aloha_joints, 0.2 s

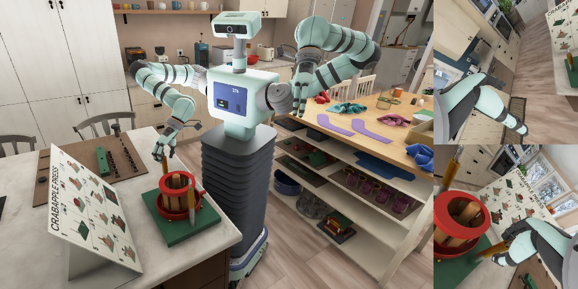R joints 102 36 -91 110 85 -97 134, 468 -3 173, 10 -4 -99, 99 -3 10, 37, tips 12 15 105, 18 64 106, 4 65 105. L joints 53 134 -19 122 140 -92 79, 312 392 422, 0 0 -100, -91 -42 0, 81, tips 13 10 103, 18 -89 104, 3 -90 105. Torso joints 333. Base. Camera 924 603 644, -68 -54 -49, -63 78 1
[0.925, 2.347, -0.325, 2.131, 2.440, -1.612, 1.380, 1.00, 0.013, 0.010, 0.103, 0.018, -0.089, 0.104, 0.003, -0.090, 0.105, 1.787, 0.625, -1.592, 1.928, 1.482, -1.693, 2.336, 0.46, 0.012, 0.015, 0.105, 0.018, 0.064, 0.106, 0.004, 0.065, 0.105, 0.333, 0.000, 0.000, 0.000]

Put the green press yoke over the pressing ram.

[0.926, 2.348, -0.326, 2.132, 2.441, -1.612, 1.380, 1.00, 0.013, 0.010, 0.103, 0.018, -0.089, 0.104, 0.003, -0.090, 0.105, 1.847, 0.656, -1.556, 1.929, 1.568, -1.708, 2.298, 0.47, 0.013, 0.014, 0.105, 0.018, 0.064, 0.106, 0.004, 0.065, 0.105, 0.333, 0.000, 0.000, 0.001]
